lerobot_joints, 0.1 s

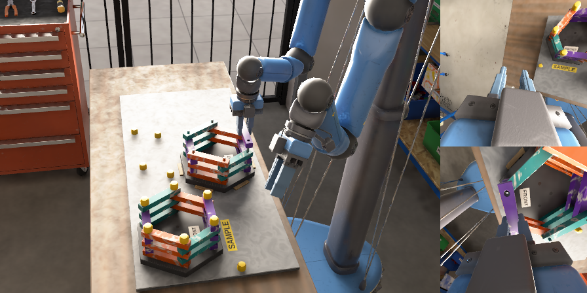R joints -41 5 109 0 -114 -49, 366 30 1027, 0 1 -100, 100 0 0, 21. L joints 41 15 132 0 -114 -45, 424 516 1228, 41 36 -84, 1 -92 -39, 32. Torso joints 844. Base. Camera 744 1328 2020, -18 -76 -62, -98 19 4
{"right_j1.pos": -40.6, "right_j2.pos": 5.5, "right_j3.pos": 109.3, "right_j4.pos": 0.2, "right_j5.pos": -114.3, "right_j6.pos": -49.1, "right_grip.pos": 22, "left_j1.pos": 41.2, "left_j2.pos": 15.5, "left_j3.pos": 131.7, "left_j4.pos": 0.1, "left_j5.pos": -114.1, "left_j6.pos": -45.3, "left_grip.pos": 34, "t1.pos": 843.8, "forward.pos": 0.0, "left.pos": 0.0, "turn_left.pos": 0.0}

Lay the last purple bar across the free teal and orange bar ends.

{"right_j1.pos": -40.8, "right_j2.pos": 5.5, "right_j3.pos": 108.3, "right_j4.pos": -0.1, "right_j5.pos": -113.9, "right_j6.pos": -49.0, "right_grip.pos": 0, "left_j1.pos": 41.2, "left_j2.pos": 15.5, "left_j3.pos": 131.8, "left_j4.pos": 0.1, "left_j5.pos": -114.2, "left_j6.pos": -45.3, "left_grip.pos": 34, "t1.pos": 843.8, "forward.pos": 0.0, "left.pos": 0.1, "turn_left.pos": 0.0}
